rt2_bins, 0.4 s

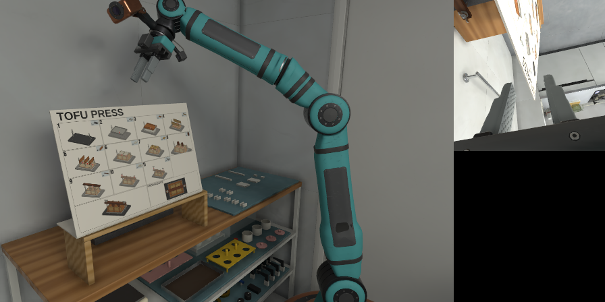R 457 503 505, -11 55 -83, -98 -18 2, 36. Base. Camera -341 890 489, 73 -65 -22, -66 -75 1

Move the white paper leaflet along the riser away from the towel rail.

1 128 128 128 128 128 128 172 128 128 128
